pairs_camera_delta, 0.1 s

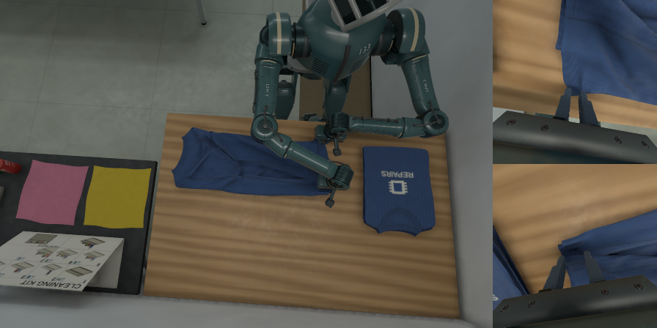R 318 89 1172, 1 23 97, -100 -8 3, 34. L 318 -94 1215, -1 22 97, -99 -11 2, 16. Base. Camera 2018, -1 -22 -98

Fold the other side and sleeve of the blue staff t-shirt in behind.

R: position x=+2 y=-4 z=+3 rotation rx=+0.5 ry=-0.2 rz=-1.0 | L: position x=-2 y=-3 z=+3 rotation rx=+0.5 ry=-0.5 rz=-2.4 | base forward=+0 left=+0 turn_left=+0.0
